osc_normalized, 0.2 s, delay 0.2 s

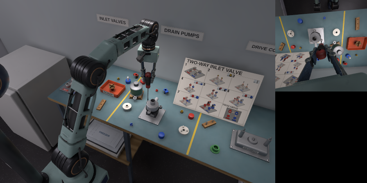R 550 -96 254, 0 -1 -100, -19 98 -1, 31. Base. Camera -159 -410 868, 65 35 -68, 45 -89 -2

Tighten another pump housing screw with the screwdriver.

[-0.001, 0.000, -0.011, 0.000, 0.000, 0.000, 1.00, 0.000, 0.000, 0.000]
